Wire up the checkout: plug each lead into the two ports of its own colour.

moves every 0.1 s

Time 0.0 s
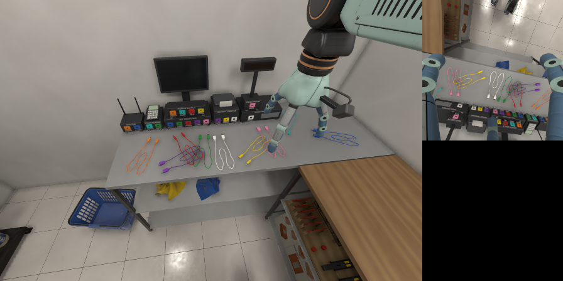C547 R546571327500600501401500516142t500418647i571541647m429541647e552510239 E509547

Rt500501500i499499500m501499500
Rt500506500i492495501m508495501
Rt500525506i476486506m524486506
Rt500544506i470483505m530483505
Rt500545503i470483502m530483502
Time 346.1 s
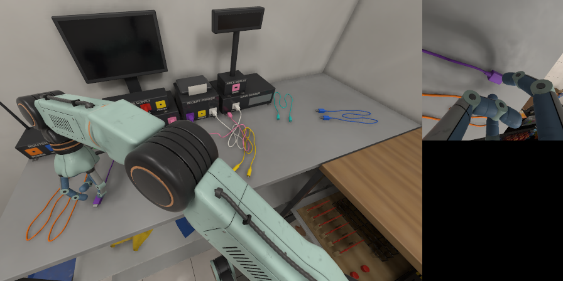C547 R411615306504595469512469406036t500528602i522512647m478512647e485551285 E479547

R503504502500505500500
R502504503500505500500
R502504503500505500500
R501505502
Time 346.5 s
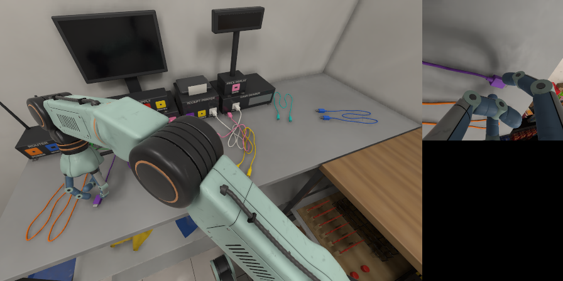C547 R412617307502595469505469405036t500528602i522512647m478512647e487549285 E479547

R501506500500501500500
R500506499
R500505500
R500505500
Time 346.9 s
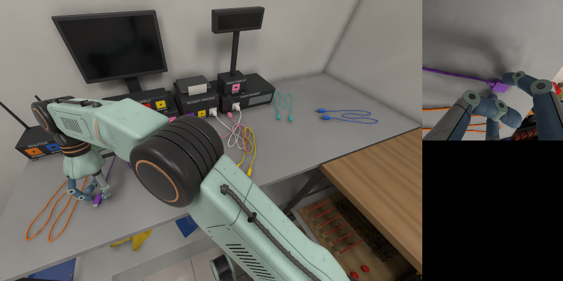C547 R412619307502595469505469405036t500528602i522512647m478512647e487549285 E479547

R500504500
R500504500
R500504500
R500500500
Rm501500501
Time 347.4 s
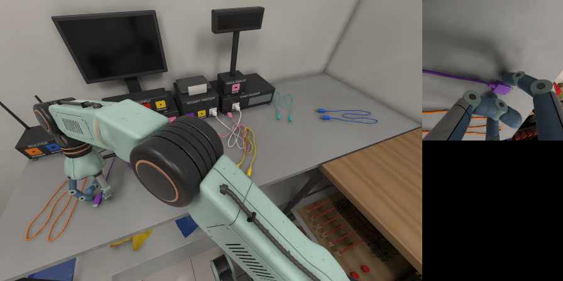C547 R412620307501595469505469405036t500528602i521512647m478512646e487549286 E479547

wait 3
Rm501500500
Rm501500499
R500500500
Rm500500498
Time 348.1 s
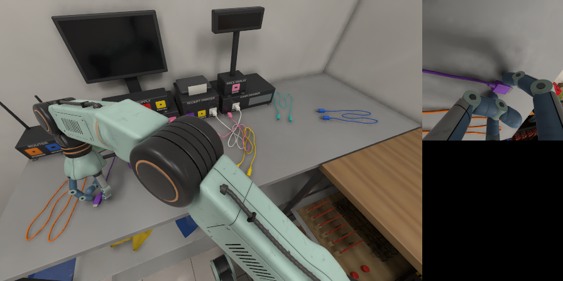C547 R412620307502595469505469405035t500528602i521512647m480512646e487549286 E479547

R500499500m499500500
hold
hold
Ri498499500m501499501
Ri483490496m517490497
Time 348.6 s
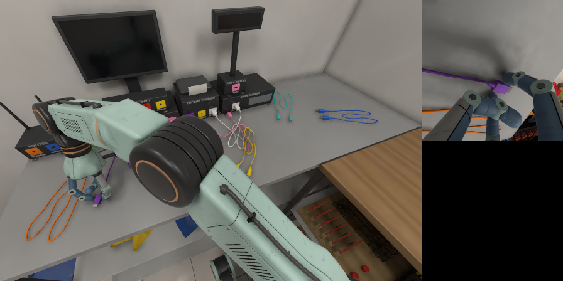C547 R412620307502595469505469405035t500528602i521512647m479512647e487549286 E479547

Ri480488493m520488493
Ri480488491m521488491
Ri476489486m524488485
Ri476493486m525492484
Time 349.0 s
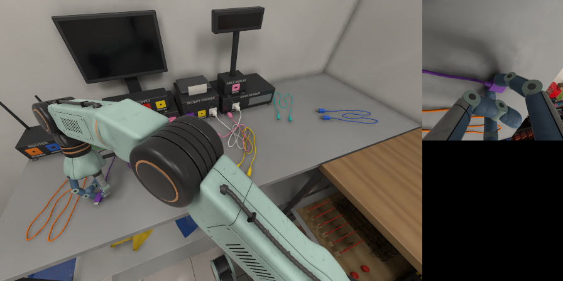C547 R412619307502595469505469405022t500528602i514502645m486502646e487549286 E479547

Ri476495487m524494485
Ri477498488m524497487
Rm524497487
hold
hold
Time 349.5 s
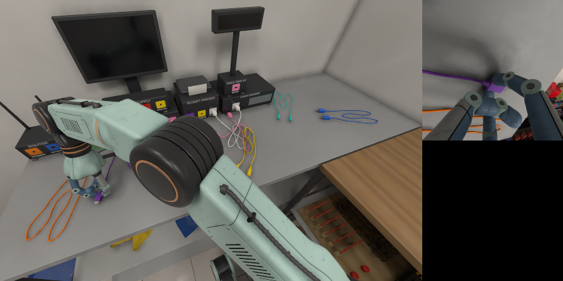C547 R412619307502595469505469405021t500528602i514500645m486501645e487549286 E479547

R500493500500501500500
R501485501500503500500
R505475505500512500500
R508470511500522500500
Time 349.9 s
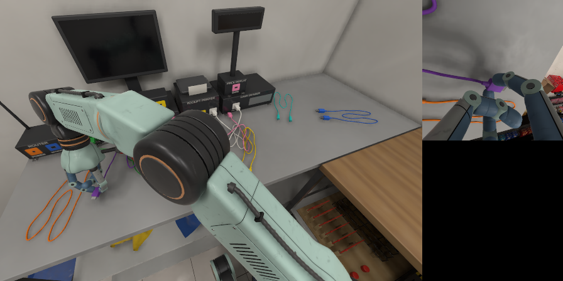C547 R413612308498595469493469405021t500528602i514500645m486501645e489547285 E479547

R512471515499529500500
R514476517499533500500
R515480519499534501500
R517482521499534501500
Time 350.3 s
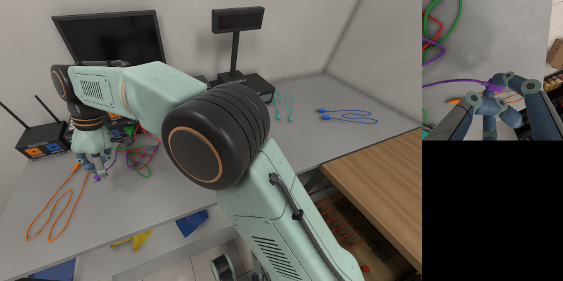C547 R419602316482594472450467420021t500528602i514500645m486501645e500536285 E479547

R518486522499534500500
R518489523499534500500
R519492523500533501500
R520494523500533501500
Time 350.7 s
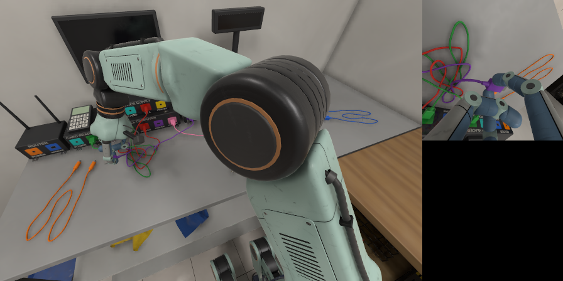C547 R427597326469594483418465455021t500528602i514500645m486501645e512528283 E479547

R519497523500533501500
R518499524500533501500
R519500524500534501500
R520502524501534500500
